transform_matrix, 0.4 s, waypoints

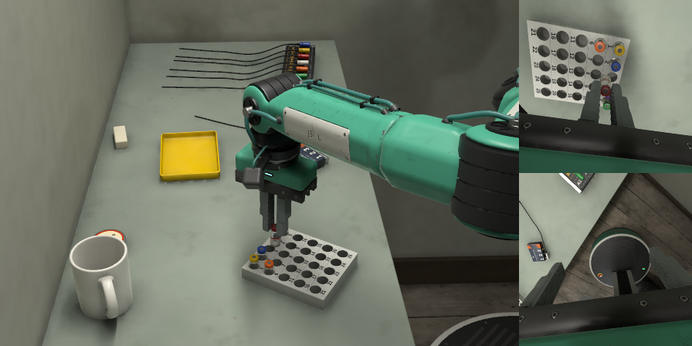R 539 46 304, 0 0 -100, 0 -100 0, 110. L 315 555 74, 0 0 -100, 97 22 0, 13. Camera -276 1202 759, 57 -60 -56, -72 -69 -1
right matrix: 1.000 0.001 -0.003 0.539 0.001 -1.000 -0.003 0.046 -0.003 0.002 -1.000 0.304; gripper: 0.110
left matrix: -0.223 0.975 0.005 0.315 0.975 0.223 -0.001 0.555 -0.002 0.004 -1.000 0.074; gripper: 0.013

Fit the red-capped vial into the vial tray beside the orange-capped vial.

right matrix: 1.000 0.001 -0.002 0.538 0.001 -1.000 -0.002 0.046 -0.002 0.002 -1.000 0.304
left matrix: -0.230 0.973 0.003 0.263 0.973 0.230 -0.002 0.544 -0.002 0.002 -1.000 0.073; gripper: 0.009
